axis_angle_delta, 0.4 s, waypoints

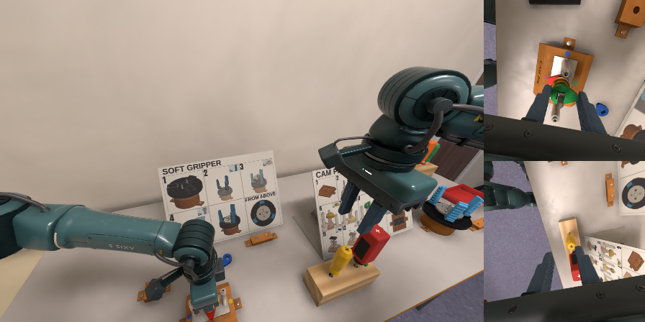R 302 -244 338, 1 0 -100, 99 16 1, 34. L 312 44 102, 0 1 -100, 99 16 0, 40. Base. Head -8 32. Camera 118 -12 592, 84 -12 -53, -14 -99 0

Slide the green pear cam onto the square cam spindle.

right position: 0.0 0.0 0.0; rotation: 0.60 0.69 -0.39 0.1
left position: 0.0 0.0 -1.3; rotation: -0.85 -0.46 -0.24 0.1; gripper: 3.2
head: 0.0 0.1
